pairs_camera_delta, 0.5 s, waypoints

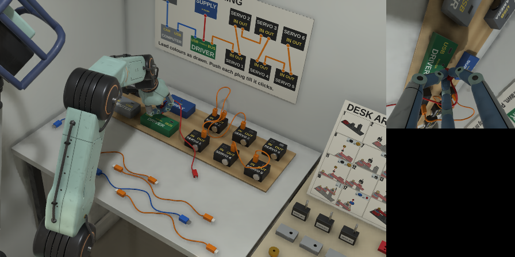R -102 -72 1743, 20 40 89, 56 -80 23, 10, tips 0 -15 147, 11 -3 145, -12 -5 145. Base. Camera 1152, 5 -77 -64

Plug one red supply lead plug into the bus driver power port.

position x=-2 y=+6 z=+8 rotation rx=-2.8 ry=+3.9 rz=-1.6 grip=+12 thumb thumb_x=+0 thumb_y=+8 thumb_z=-4 index index_x=-35 index_y=-8 index_z=-26 middle middle_x=+34 middle_y=-6 middle_z=-25
